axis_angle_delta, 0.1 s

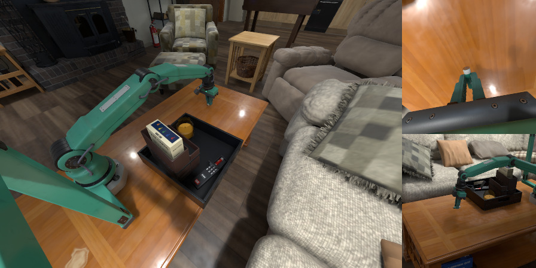R 680 -98 60, 16 -2 -99, 9 100 -1, 13. Camera 44 -475 584, 54 38 -75, 57 -82 0

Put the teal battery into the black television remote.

position: -1.5 -1.5 2.7; rotation: -0.23 -0.97 -0.08 6.0; gripper: 0.0
